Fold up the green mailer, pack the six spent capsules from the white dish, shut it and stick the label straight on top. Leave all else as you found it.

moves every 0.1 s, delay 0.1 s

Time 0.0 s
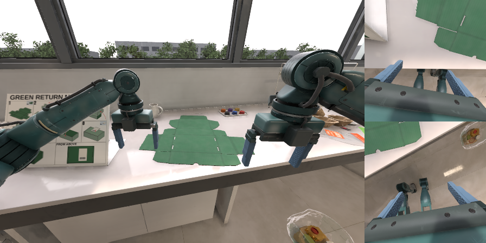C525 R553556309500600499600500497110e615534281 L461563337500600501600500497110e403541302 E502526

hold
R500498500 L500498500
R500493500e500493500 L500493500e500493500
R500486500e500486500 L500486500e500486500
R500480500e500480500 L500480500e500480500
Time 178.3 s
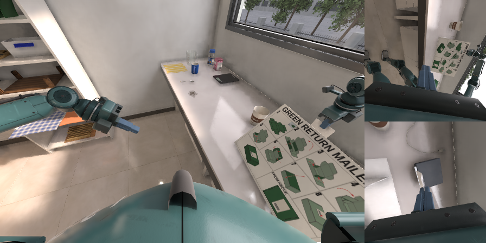C545 R653596340527596509591471529000e629532261 L458584324576565503564424502000e369542265 E500546

R489457496504500489500
R489458496504501487500
R488458496504501486500
R488458496504500485500
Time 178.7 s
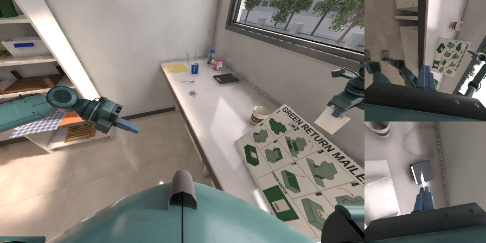C545 R648577339542590514586456527000e631529256 L458584324576565503564424502000e369542265 E500546

R488458496504500485500
R487458496504500486500
R486458496504500486500
R490467497503500489500
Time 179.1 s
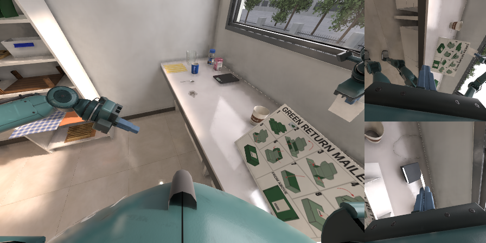C545 R643559337560578519574437523000e631527254 L458584324576565503564424502000e369542265 E500546

R495483499502501494500
hold
hold
hold
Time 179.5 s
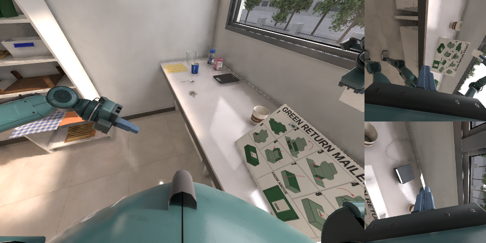C545 R640550336568570521567429520000e630526255 L458584324576565503564424502000e369542265 E500546

hold
B499500499
B497500494
B492500484
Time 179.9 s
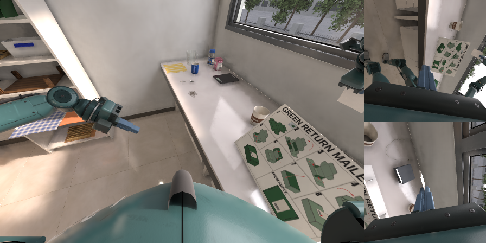C545 R640550336568570521567429521000e630526255 L458584324576565503564424502000e369542265 E500546

B486500472
R501500498 B481500460
B476501449
B472501440
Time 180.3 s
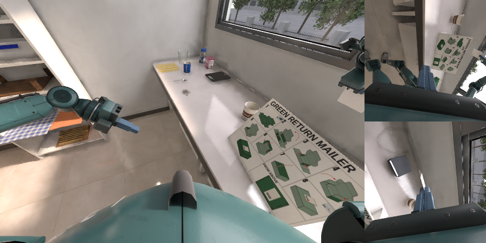C545 R640550336568571521567429521000e630526255 L458584324576564503564424502000e369542265 E500546

B468501434
B465502427
B463502423
B462502421
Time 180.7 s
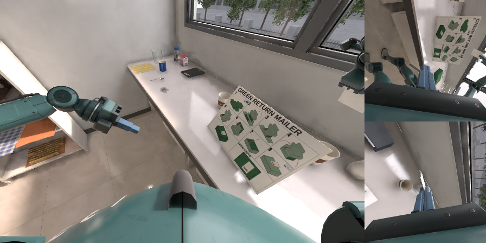C545 R640551336568571521567429521000e630526255 L458584324576565502565424502000e369542265 E500546

B462502421
B463502422
B465502425
B467502431
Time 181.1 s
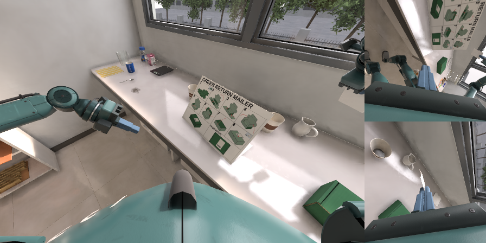C545 R640550336568571521568429521000e630526255 L458584324576565502565424502000e369542265 E500546

B470502437
B474501446
B479500455
B484500466
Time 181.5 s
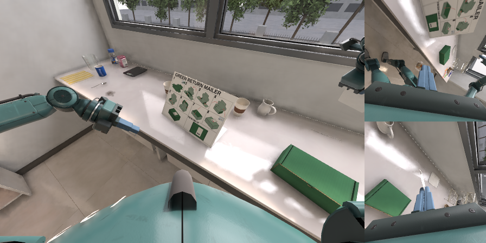C545 R640550336568571521568429521000e630526255 L458583324576565503565424502000e369542265 E500546

B490500478
B495500489
B500498493
R500500501499500500500 B504494487
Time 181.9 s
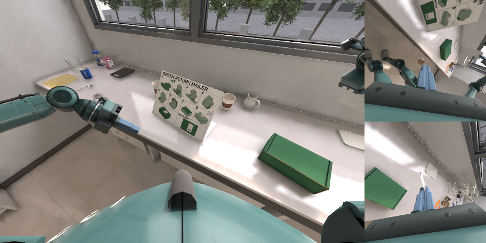C545 R640550336568571521567429521000e630526255 L458583324576565503565424502000e369542265 E500546

B507489474
B510483461
R502502500 B512478451
B515474442
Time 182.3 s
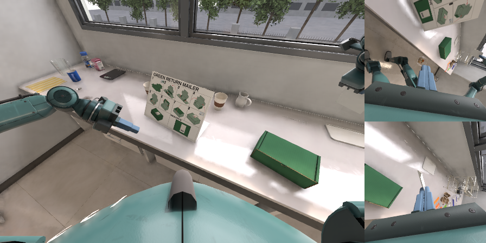C545 R640550336568571521567429521000e630526255 L458584324576564503564423502000e369542265 E500546

B516471434
B517468427
B518467424
B519465421
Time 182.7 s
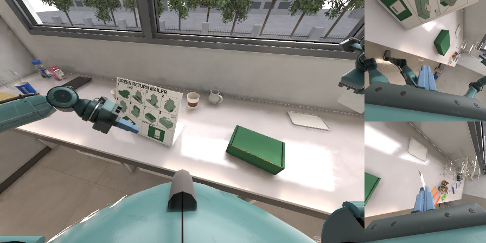C545 R640550336568571521567429521000e630526255 L458584324576564502564424502000e369542265 E500546

B519464420
B518465422
B518467425
B517470431
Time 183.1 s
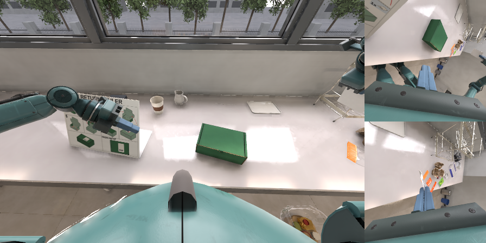C545 R640551336567571521568429521000e630526255 L458584324576565502565424502000e369542265 E500546

B515473437
B513476446
B511481456
B509486466
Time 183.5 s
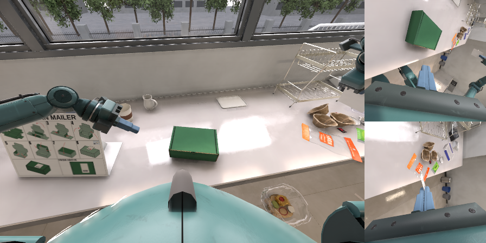C545 R640551336567571521568429521000e630526255 L458584324576565502565424502000e369542265 E500546

B506491478
B502496491
hold
hold
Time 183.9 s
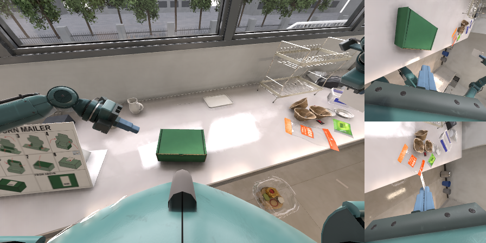C545 R640551336567571521568429521000e630526255 L458584324576565502565424502000e368542265 E500546

hold
hold
hold
hold
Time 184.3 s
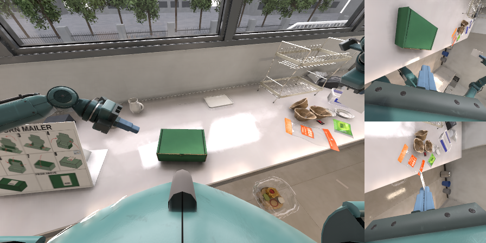C545 R640550336568571521567429521000e630526255 L458584324576565503565424502000e369542265 E500546

hold
hold
R478507500501493499500
R456514500502487499500
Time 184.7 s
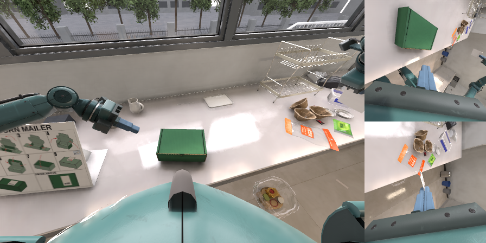C545 R639551336567571521567429522000e630526255 L458584324576565503565424502000e369542265 E500546

R447517500502484499500
R447518501502484499500
R447519501502484498500
R447518501502484498500e496495512
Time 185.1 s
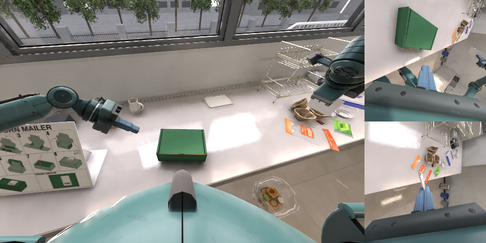C545 R617558336562568539559427534000e630527256 L458584324576565503565424502000e369542265 E500546

R446517500501484499500
R446517500501484499500
R448518501502484499500
R448518501502484499500e488494526
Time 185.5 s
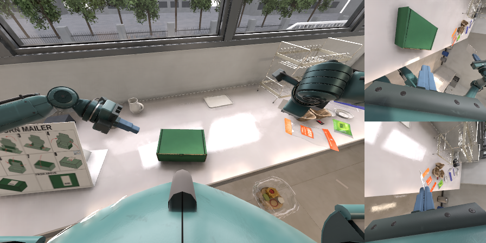C545 R594566336553566554548425545000e628526262 L458584324576565503565424502000e369542265 E500546

R447518501502484499500e485493530
R447518501502484499500e481495533
R448519504501484499500
R449519506501484499500
